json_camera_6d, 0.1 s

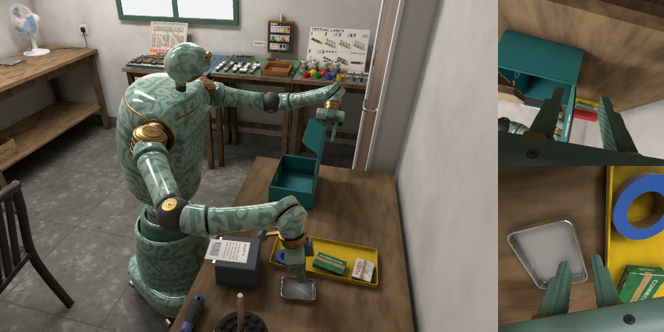R 143 293 964, 23 84 49, 14 -52 84, 24. L 309 -109 1426, -23 94 -25, 96 17 -23, 40. Base. Camera 794, 0 -85 -53
{"right": {"position": [0.143, 0.293, 0.964], "rotation": [-0.963, 0.124, 0.240, 0.142, -0.522, 0.841], "gripper": 0.024}, "left": {"position": [0.309, -0.109, 1.426], "rotation": [0.170, 0.290, 0.942, 0.959, 0.171, -0.226], "gripper": 0.040}, "base": [0.000, 0.000, 0.000]}

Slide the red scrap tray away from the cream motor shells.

{"right": {"position": [0.141, 0.272, 0.933], "rotation": [-0.929, 0.107, 0.353, 0.263, -0.478, 0.838], "gripper": 0.024}, "left": {"position": [0.309, -0.109, 1.426], "rotation": [0.171, 0.290, 0.942, 0.959, 0.170, -0.226], "gripper": 0.040}, "base": [0.000, 0.000, 0.000]}
